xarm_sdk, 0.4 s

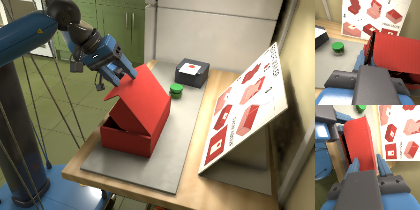R 402 12 202, 50 35 -79, 83 5 55, 54. L 407 134 124, 95 5 -31, 6 -100 0, 20. Base. Camera 703 -573 547, -26 79 -56, 94 35 4
right.set_servo_cartesian([401.7, 12.1, 201.7, 145.4, -15.3, 103.7])
right.set_gripper_position(489)
left.set_servo_cartesian([406.6, 134.2, 124.0, 179.6, -72.1, 3.7])
left.set_gripper_position(182)
base.move(0.0, 0.0, 0.0)

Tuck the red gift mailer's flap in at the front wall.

right.set_servo_cartesian([403.0, 11.8, 196.6, 145.4, -15.1, 103.6])
right.set_gripper_position(490)
left.set_servo_cartesian([355.7, 142.2, 123.2, 185.0, -69.6, -5.7])
left.set_gripper_position(209)
base.move(0.0, 0.1, 0.0)
